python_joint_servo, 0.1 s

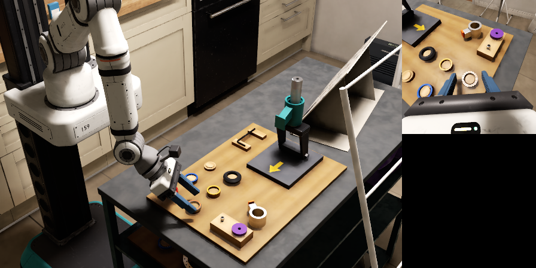R joints 15 46 127 124 39 9, 570 -11 46, 57 40 -72, 58 -82 0, 59. Torso joints 568. Base. Camera 1266 -724 969, -55 60 -58, 74 67 -2
arm.servo_j([0.253, 0.799, 2.218, 2.163, 0.689, 0.150])
arm.gripper.move(0.059)
torso.move(0.568)
base.move(0.000, 0.000, 0.000)

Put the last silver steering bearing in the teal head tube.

arm.servo_j([0.251, 0.820, 2.206, 2.178, 0.695, 0.136])
